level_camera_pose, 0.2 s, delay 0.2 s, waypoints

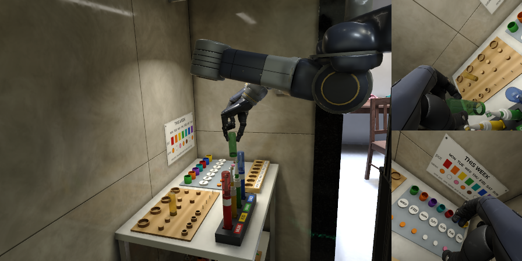R 185 241 1281, 0 100 0, -93 0 37, 50, tips 15 15 124, 23 79 125, 7 79 125, -10 40 66, -21 39 60. L 113 250 937, -10 97 -22, 93 1 -37, 10, tips 15 -29 124, 17 -63 126, 7 -45 62, -10 -43 56, -22 -42 51. Base. Camera 545, -1 23 97, 100 6 0
R546560570500600500407500537050t500500500i500500500m500500500r500500500l500500500 L528563484490597478593501463010t500500500i500500500m500500500r500500500l500500500 B500500500

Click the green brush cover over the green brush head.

Rr500500499l499501499 L531564484491597477593500464000t503478493i502520492r500500499
